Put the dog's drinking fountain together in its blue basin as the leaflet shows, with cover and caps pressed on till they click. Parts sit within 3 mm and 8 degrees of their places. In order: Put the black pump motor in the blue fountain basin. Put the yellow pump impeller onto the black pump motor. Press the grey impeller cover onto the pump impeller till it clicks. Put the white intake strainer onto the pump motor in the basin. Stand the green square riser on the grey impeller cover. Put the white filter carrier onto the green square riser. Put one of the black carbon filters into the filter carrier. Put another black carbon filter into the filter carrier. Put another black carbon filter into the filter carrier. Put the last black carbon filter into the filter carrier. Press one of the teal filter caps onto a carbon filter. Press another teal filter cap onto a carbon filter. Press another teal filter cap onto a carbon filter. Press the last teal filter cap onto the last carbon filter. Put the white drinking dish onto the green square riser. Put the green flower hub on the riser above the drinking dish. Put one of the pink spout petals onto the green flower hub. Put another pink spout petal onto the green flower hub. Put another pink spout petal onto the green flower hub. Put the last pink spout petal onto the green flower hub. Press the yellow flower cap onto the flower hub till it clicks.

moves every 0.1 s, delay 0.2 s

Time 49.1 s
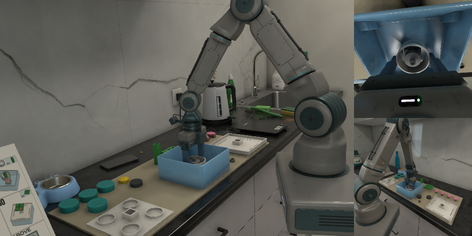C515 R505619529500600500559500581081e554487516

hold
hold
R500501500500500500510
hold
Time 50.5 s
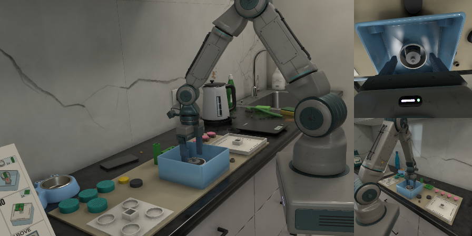C515 R503611531500600500559500581073e557485514

R463487530e486516519
R462491531500500500488e484519521
R463492532e482521519
R463491531500500501489e480522516
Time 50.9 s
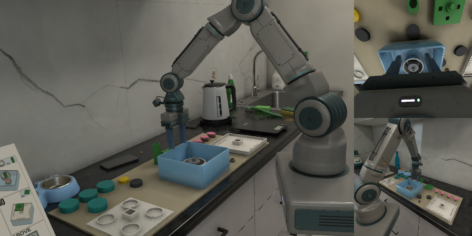C515 R487602544501600500559500581049e554490521

R464492529
R467495527
R478504518
R490512508
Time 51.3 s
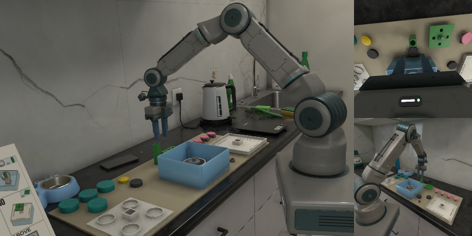C515 R474599556500600500559500581038e548497526

R498510502
hold
hold
R500500501
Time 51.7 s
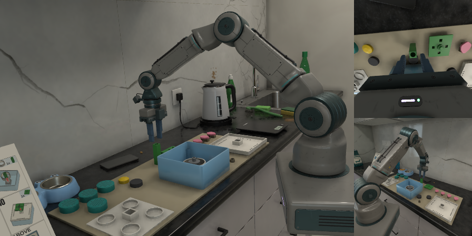C515 R470602559500600500559500581038e543503529

hold
R500501500
R500507499
R500513499
R500517499
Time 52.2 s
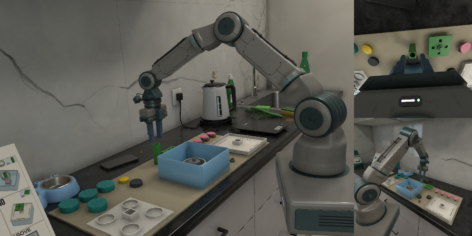C515 R470602560500600500559500581038e543503529

R500517500
R501516500
R501514500
R500508500
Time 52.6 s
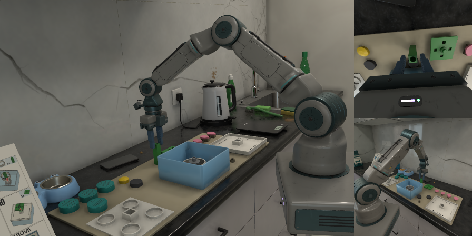C515 R470609559500600500559500581038e541506530

R500502500
hold
R500500500500500500462
hold
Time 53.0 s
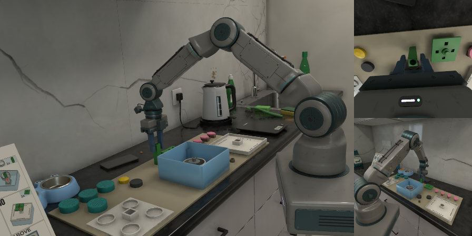C515 R470612559500600500559500581038e540507531

R500500500
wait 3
R500488500
R500474500
R501459499
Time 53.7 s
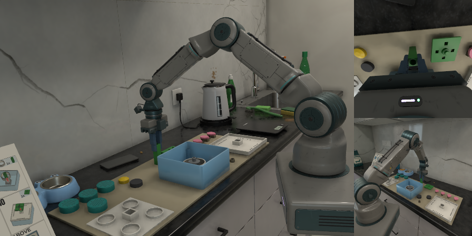C515 R470612559500600500559500581021e540507531

R505452496
R515454487
R526463478
R536479470e532468480
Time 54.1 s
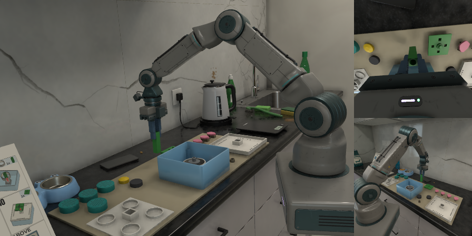C515 R471595558499600500559500581021e547497525

R541493466
R544501465
R544502465
R542502465
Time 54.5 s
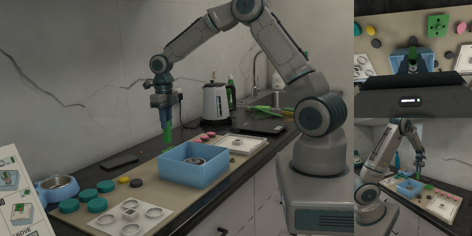C515 R486587545499600500559500581021e560484515

R539504468
R527511478
R514516489
R504512497
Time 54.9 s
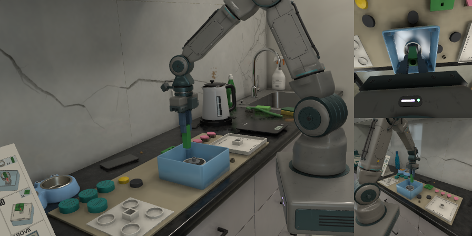C515 R503589531499600500559500581021e570477505

hold
hold
hold
hold
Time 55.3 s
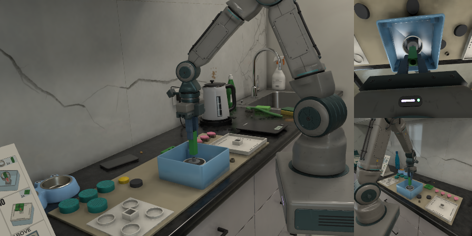C515 R505593529500600500559500581021e569478505

R500500500
hold
hold
R500506500
R500511500
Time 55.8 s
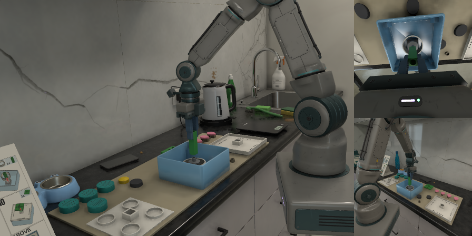C515 R505593529500600500559500581021e569478505

R500511500
R500508500
R500509500
R499511500
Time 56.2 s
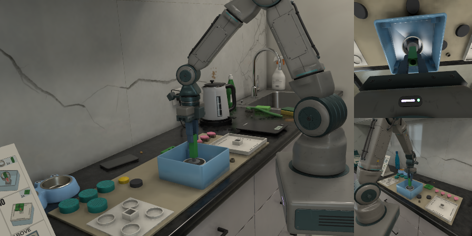C515 R505596529500600500559500581021e568479507

R500508500
hold
hold
hold
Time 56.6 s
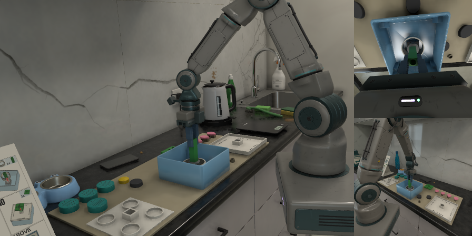C515 R505600529500600500558500581021e565480508

R500502500500500499510
hold
hold
hold
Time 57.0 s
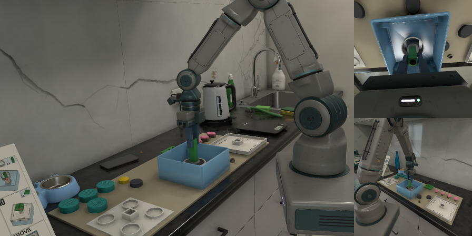C515 R505600529500600500558500581031e565480509

hold
hold
R500488500
R499475499
R495467491
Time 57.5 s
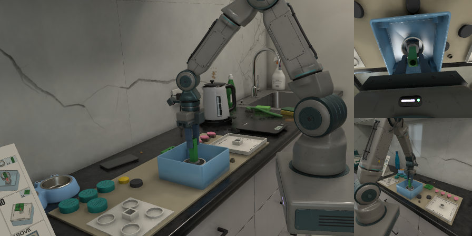C515 R505600529500600500558500581031e565480509

R488469481500500500504
R479486469
R474506461e482506500
R471517457
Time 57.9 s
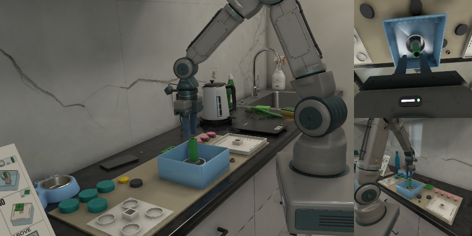C515 R502588525500600500558500581035e570477503

R470518457500500500504
R470518456
R471518456
R471518457
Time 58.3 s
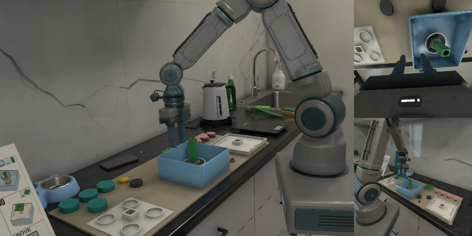C515 R490593508500600500559500581039e560480502

R471518457500500500504
R471518457
R471518457500500501503
R471517457
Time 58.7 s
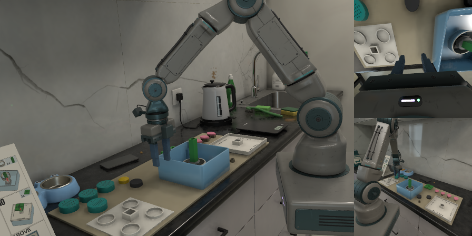C515 R477600490501600500559499581043e545487499

R471517457e469524484
R471518458
R474518462
R483519474
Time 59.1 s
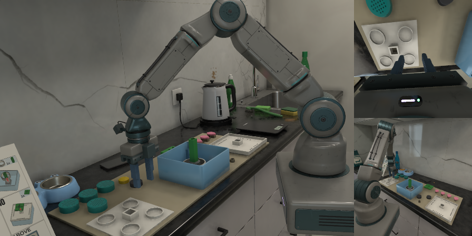C515 R464608471500600501559499581046e532496492

R492520487499500501503
R497513497
R499504500500500500500
hold
